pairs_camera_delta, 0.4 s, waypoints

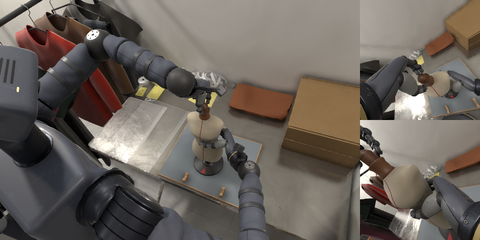R 102 58 952, -86 -14 50, 43 -73 53, 70, tips 15 4 124, 21 89 126, 4 88 125, -13 87 121, -28 106 101. L 79 -49 830, 14 63 76, -36 75 -56, 35, tips 15 -21 125, 24 -71 125, 6 -72 125, -10 -40 66, -22 -39 59. Base. Camera 1005, -14 -63 -76

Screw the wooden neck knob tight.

R: position x=+0 y=+0 z=+0 rotation rx=-0.1 ry=+0.0 rz=+0.0 grip=-15 thumb thumb_x=+2 thumb_y=+20 thumb_z=-1 index index_x=+0 index_y=-10 index_z=+0 middle middle_x=+0 middle_y=-6 middle_z=+0 ring ring_x=+0 ring_y=-3 ring_z=+0 little little_x=+0 little_y=+0 little_z=+0 | L: position x=+0 y=+0 z=+0 grip=-11 thumb thumb_x=+0 thumb_y=-6 thumb_z=+0 index index_x=+0 index_y=+6 index_z=+0 middle middle_x=+0 middle_y=+5 middle_z=+0 ring ring_x=+0 ring_y=+0 ring_z=+0 little little_x=+0 little_y=+0 little_z=-1 | base forward=+0 left=+0 turn_left=+0.0
